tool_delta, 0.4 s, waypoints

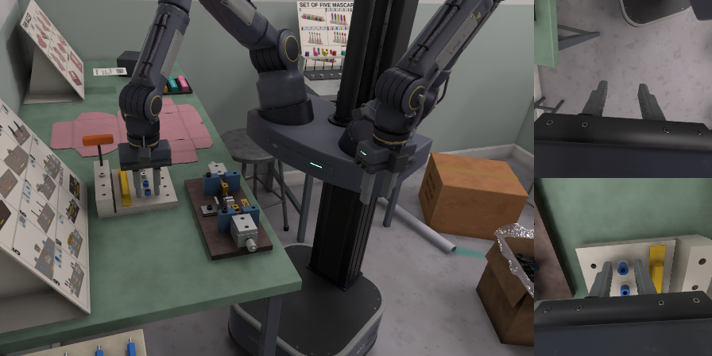R -239 592 877, -1 100 0, -94 0 -34, 30. L 259 486 755, 0 100 0, 89 0 45, 44. Base. Camera 633, 4 52 85, 100 -7 0

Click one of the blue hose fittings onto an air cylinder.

R500500499500500499470 L500500500 B500500500
